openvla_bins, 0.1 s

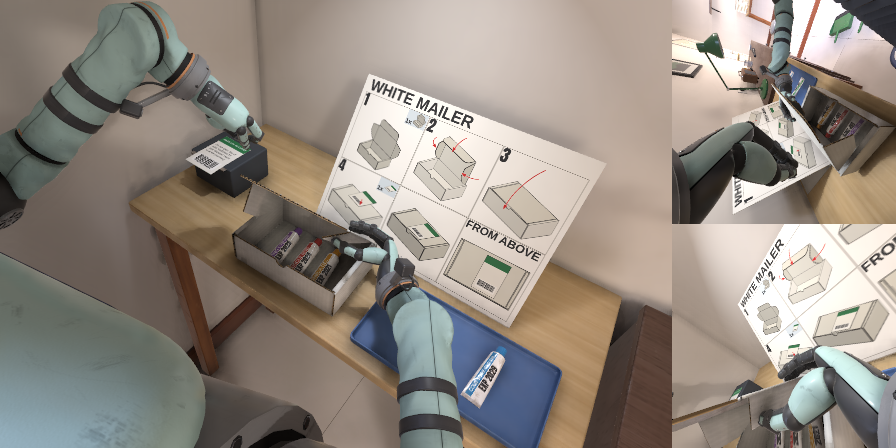R 19 17 682, -84 -43 33, 50 -39 77, 46, tips 12 9 104, 18 66 105, 5 69 105. L -143 -132 659, 13 29 95, -88 -41 25, 0, tips 12 -37 104, 18 -42 105, 4 -42 104. Base. Camera 1384, 7 -71 -70

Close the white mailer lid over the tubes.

128 128 128 128 128 128 122 128 127 128 128 128 128 128 128 128 143 134 121 122 127 130 0 128 129 128 128 128 128 128 128 128 128 128 128
